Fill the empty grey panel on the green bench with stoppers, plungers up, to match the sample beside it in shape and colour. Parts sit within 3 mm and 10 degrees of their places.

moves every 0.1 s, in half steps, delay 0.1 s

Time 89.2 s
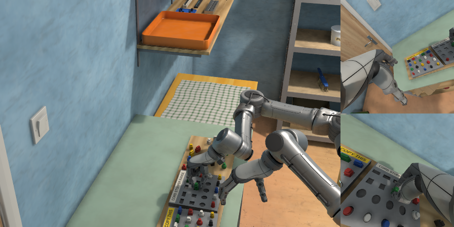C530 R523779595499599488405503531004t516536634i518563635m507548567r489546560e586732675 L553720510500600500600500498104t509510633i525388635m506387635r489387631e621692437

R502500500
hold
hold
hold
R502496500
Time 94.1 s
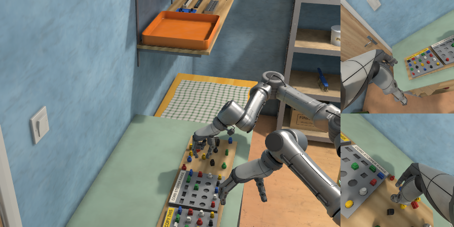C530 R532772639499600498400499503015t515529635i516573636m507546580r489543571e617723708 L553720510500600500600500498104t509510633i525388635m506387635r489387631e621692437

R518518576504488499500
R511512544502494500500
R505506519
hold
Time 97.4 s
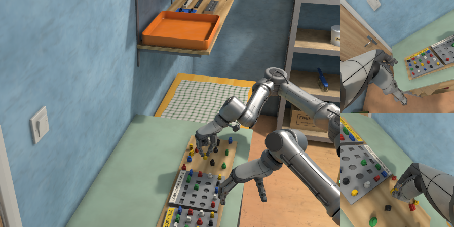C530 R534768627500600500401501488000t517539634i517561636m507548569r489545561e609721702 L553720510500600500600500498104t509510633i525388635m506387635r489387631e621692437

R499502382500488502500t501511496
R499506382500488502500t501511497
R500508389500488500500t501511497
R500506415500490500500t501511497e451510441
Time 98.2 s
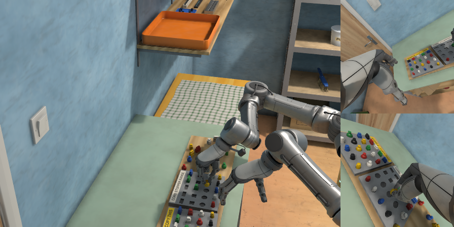C530 R533773592501600501403501476000t517539634i517561636m507549568r489547560e590727682 L553720510500600500600500498104t509510633i525388635m506387635r489387631e621692437

R502510502500500502500t501511496
Rt501511497
Rt501511497i502489496
Rt501511496
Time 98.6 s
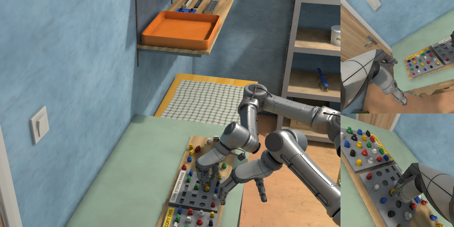C530 R533775592500600500403500476000t517539634i518560635m507549568r489547560e590728682 L553720510500600500600500498104t509510633i525388635m506387635r489387631e621692437

Rt501512496
R502498502t501512496
R501498504t501511497
Rt501511497
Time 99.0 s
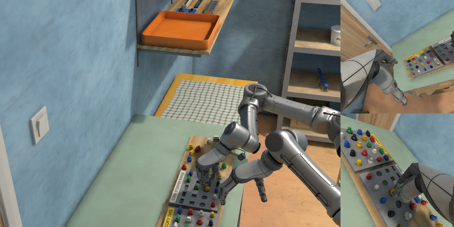C530 R533775593500600500403500476000t517539634i518561635m507549568r489547560e590728683 L553720510500600500600500498104t509510633i525388635m506387635r489387631e621692437

Rt501512497
hold
hold
R502500500502500502500
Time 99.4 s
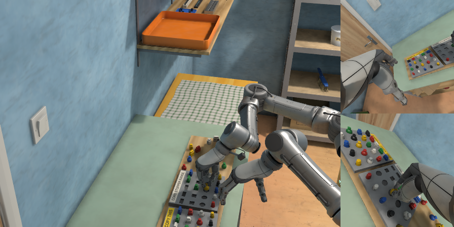C530 R533775593500600500403500476000t517539634i518561635m507548568r489547560e591728683 L553720510500600500600500498104t509510633i525388635m506387635r489387631e621692437

R502502498505500509500
R504506499504500511500
R504508499
R502510500
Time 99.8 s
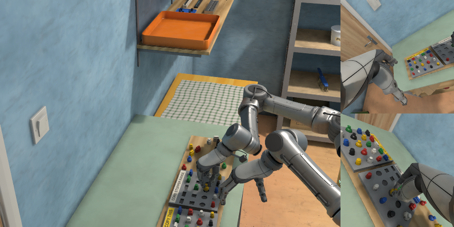C530 R533776593495600503403496476000t517539634i518561635m507549568r489547560e590729682 L553720510500600500600500498104t509510633i525388635m506387635r489387631e621692437

R502512500
R502508500
hold
hold
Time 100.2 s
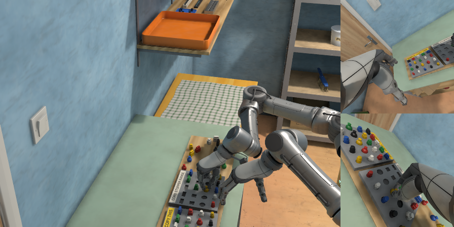C530 R533778592495600503403496476000t517539634i518561635m507548568r489547560e590730682 L553720510500600500600500498104t509510633i525388635m506387635r489387631e621692437

R502502502t501509497i501491497
Rt500503499i500497499
Rt500499500i500501500
hold
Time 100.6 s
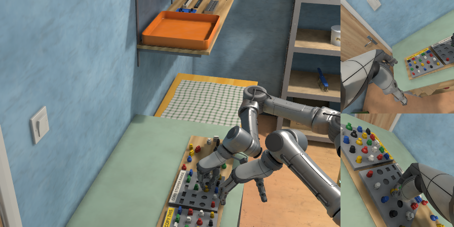C530 R533778593495600503403495476000t517539634i518562636m507549568r489547560e590730682 L553720510500600500600500498104t509510633i525388635m506387635r489387631e621692437

Rt500499500i500501500
Rt500499500
Rt500496500i500503500
R502494500t499492500i499507500m500499503r500499503
R502472500t498489500i498512500m500499505r500499505
R504452503t499493500i498509500m500499509r500499506
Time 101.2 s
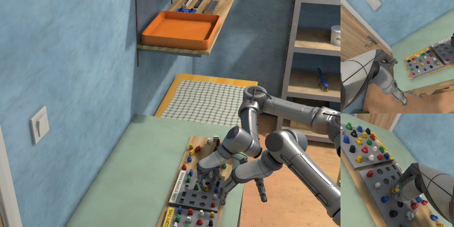C530 R533778593495600503403496476006t516534634i518565636m507548568r489547561e590730682 L553720510500600500600500498104t509510633i525388635m506387635r489387631e621692437

R511456518t500498500i499503500r500499506
R522470540m500501504r500499505
R537486571498498498500m500500502r500498504e552482563
R549496597499498496500t500501500m500500502
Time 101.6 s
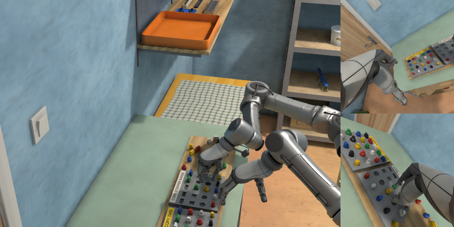C530 R536770598495600503403495476016t515528634i516573636m507547577r489545569e596725690 L553720510500600500600500498104t509510633i525388635m506387635r489387631e621692437

R555502608499498494500m500500502
R557506609499498494500m500500502r500500501
R557516611499498496500m500500502
R556522604499498496500
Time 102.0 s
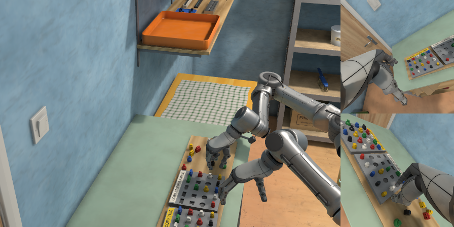C530 R546771617497600502403498475015t515529634i516573636m507547579r489543571e611722704 L553720510500600500600500498104t509510633i525388635m506387635r489387631e621692437

R542520578499498496500
R527514547499500496500
R511508520
hold
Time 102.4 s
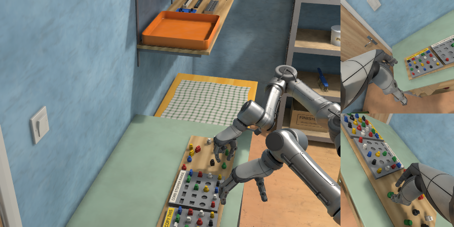C530 R554775634499600500404500474014t515529634i516573636m507547580r489544571e630720715 L553720510500600500600500498104t509510633i525388635m506387635r489387631e621692437

hold
hold
hold
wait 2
R502498498
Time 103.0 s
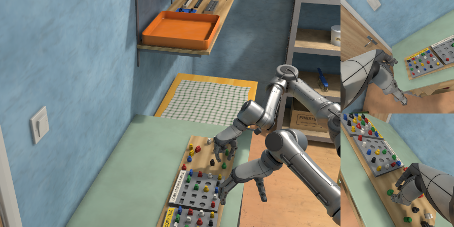C530 R555775634500600500403500474014t515529634i516573636m507547580r489544571e630720715 L553720510500600500600500498104t509510633i525388635m506387635r489387631e621692437

hold
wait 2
R501518496t501504500i500496500e490508496
R501532494t501505500i500494500e490512498
R501526496t501505500e492512499
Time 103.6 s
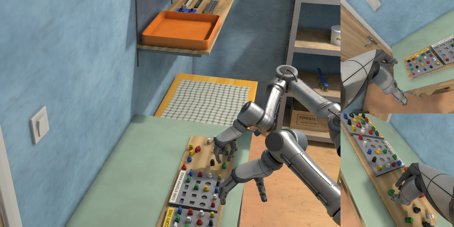C530 R555779634500600500403500474010t515532634i516570636m507547580r489544571e629721715 L553720510500600500600500498104t509510633i525388635m506387635r489387631e621692437

Rt501505500i501494500e496506499
Rt501504500i501494500
Rt501504500i501494500
Rt501504500i501494500
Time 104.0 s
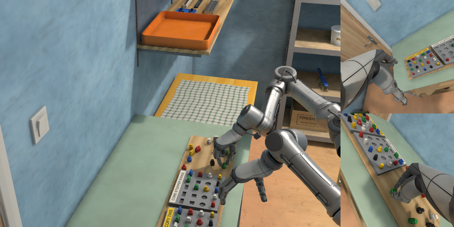C530 R555780634500600500403500474001t516537634i517563636m507547580r489544571e629722715 L553720510500600500600500498104t509510633i525388635m506387635r489387631e621692437

Rt500501500i500496500
R502500500t500504499i500495498r500500499
R502498500t501509497i501491496m500500497r500500497
R502492500t501513495i502489495
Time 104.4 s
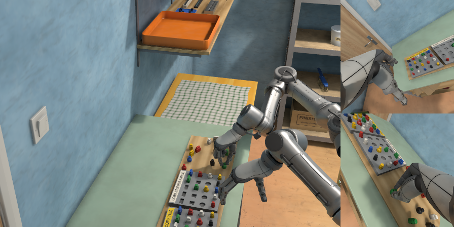C530 R555780634500600500403500474000t516537635i517561636m507547579r489544570e629722715 L553720510500600500600500498104t509510633i525388635m506387635r489387631e621692437

R502480500t501512496m500500496r500500497
R502460498t501512496i502488496m500500497r500500497
R501442496t501511497m500500497r500500497
R495446483t501511497m500500497r500500497
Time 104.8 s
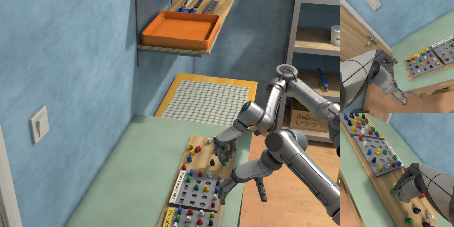C530 R555775634500600500403500474000t517539634i517561635m507547575r489544567e630720715 L553720510500600500600500498104t509510633i525388635m506387635r489387631e621692437

R486462461t501512497m500500497r500501497
R468482424500498500500t501512496i502489496m500500497r500501497
R455494393t501512496m500500497r500501497
R447500376500498500500t501512496m500500497
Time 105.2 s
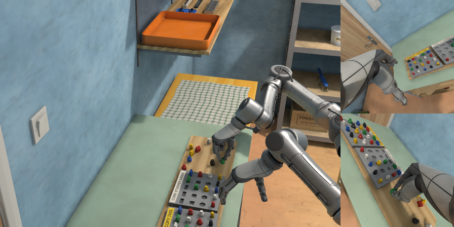C530 R548768619501600500404501473000t517539634i518560636m507547571r489545562e614720706 L553720510500600500600500498104t509510633i525388635m506387635r489387631e621692437

R448500372t501511496m500500497r500501498e382518402
R448500372500498502500t501511497m500501498e395512398
R448500372500496502500t501511497m500501498r500502499
R447506376t501512496
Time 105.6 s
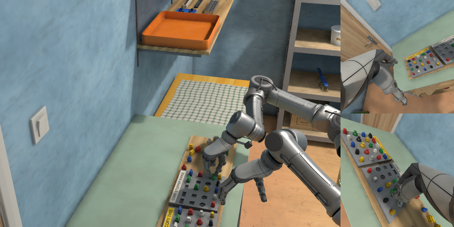C530 R537769593501600501404501471000t517538634i518560635m507548568r489546560e592722684 L553720510500600500600500498104t509510633i525388635m506387635r489387631e621692437

R449508380t501512496
R462508409499498504500t501512496
R479508444t501511497
R491520478t501511497
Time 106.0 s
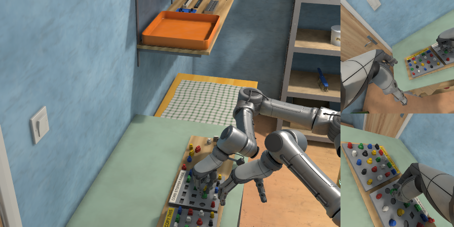C530 R529771573501600501405501470000t517539634i518560636m507549568r489547560e581725666 L552720510500600500600500498104t509510633i525388635m506387635r489387631e621692437

R499532496t501511496e497518495
R502526502t501512496e500516502
Rt501512496e500506500
Rt501511497
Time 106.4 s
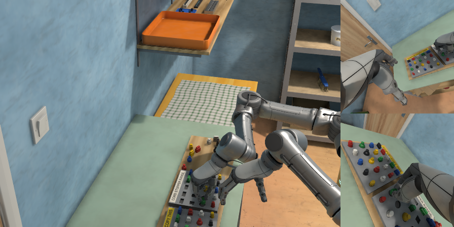C530 R528775572500600501405500470000t517539634i518560636m507549568r489547560e581728665 L553720510500600500600500498104t509510633i525388635m506387635r489387631e621692437

Rt501511497
Rt501511497
Rt501512496
Rt501512496
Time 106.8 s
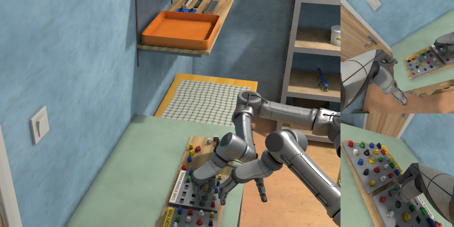C530 R528775572500600500405500470000t517538634i518560635m507549568r489547560e581728665 L553720510500600500600500498104t509510633i525388635m506387635r489387631e621692437

R501498504t501512496
Rt501511496
Rt501511496
Rt501511496
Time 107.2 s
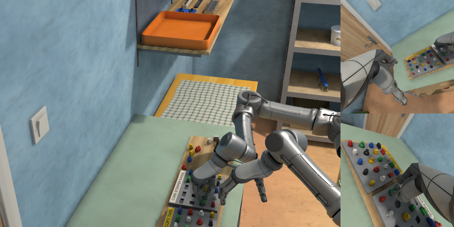C530 R528775572500600500405500470000t517538634i518560635m507549568r489547560e581728665 L553720510500600500600500498104t509510633i525388635m506387635r489387631e621692437

Rt501512497
R502500502498500500500t501512497
R500504502496500501500t501512497
R500508502495500503500t501511496
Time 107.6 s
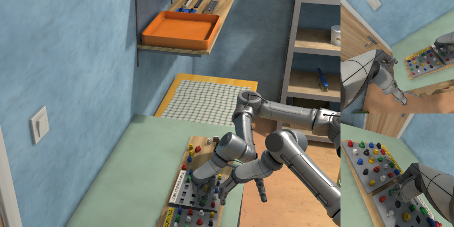C530 R528776572500600500405500470000t517539634i518560635m507549568r489547560e581728666 L553720510500600500600500498104t509510633i525388635m506387635r489387631e621692437

R502510502t501511496
R502508502t501512496
R502510502498500500500t501512496
R502508502t501511496
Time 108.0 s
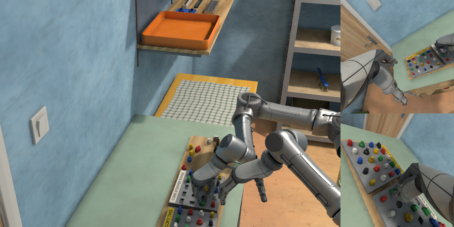C530 R528778572499600498405498470000t517539634i518560635m507549568r489547560e581731667 L553720510500600500600500498104t509510633i525388635m506387635r489387631e621692437

Rt501511496
Rt501511496
Rt501511497
Rt501512497
Rt501506498i501495498
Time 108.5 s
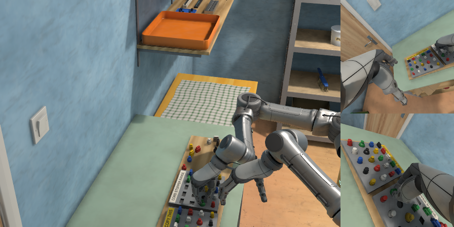C530 R528778572499600497405498470000t517538634i518560635m507549568r489547560e581731667 L553720510500600500600500498104t509510633i525388635m506387635r489387631e621692437

R502504502t500500499i500501500
Rt500499500
Ri500501500
Rt500499500
